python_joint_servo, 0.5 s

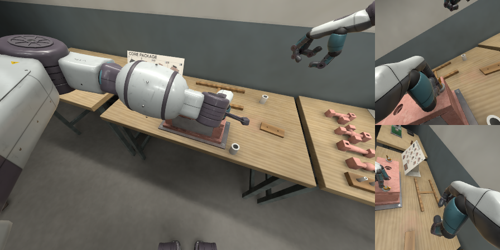R joints 139 77 -100 100 101 -64 -7, 702 -458 384, 0 0 -100, 87 50 0, 16, tips 24 32 133, 26 84 135, 9 54 93. L joints 117 22 -104 124 24 -73 100, 623 -169 199, 27 -21 -94, -90 30 -33, 0, tips 30 -54 100, 26 -62 154, 8 -55 93. Torso joints 446. Base. Head 0 51. Camera 208 -1 616, 63 0 -78, 0 -100 0
right.servo_j([2.434, 1.350, -1.749, 1.751, 1.769, -1.125, -0.128])
right.gripper.move(0.016)
right.move_thumb(0.024, 0.032, 0.133)
right.move_index(0.026, 0.084, 0.135)
right.move_middle(0.009, 0.054, 0.093)
left.servo_j([2.040, 0.390, -1.820, 2.166, 0.423, -1.279, 1.754])
left.gripper.move(0.000)
left.move_thumb(0.030, -0.054, 0.100)
left.move_index(0.026, -0.062, 0.154)
left.move_middle(0.008, -0.055, 0.093)
torso.move(0.446)
base.move(0.000, 0.000, 0.000)
head.move(0.000, 0.891)

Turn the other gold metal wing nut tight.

right.servo_j([2.439, 1.350, -1.746, 1.751, 1.770, -1.129, -0.128])
right.move_middle(0.009, 0.054, 0.092)
left.servo_j([2.060, 0.414, -1.822, 2.088, 0.451, -1.186, 1.707])
left.move_index(0.026, -0.058, 0.153)
torso.move(0.444)
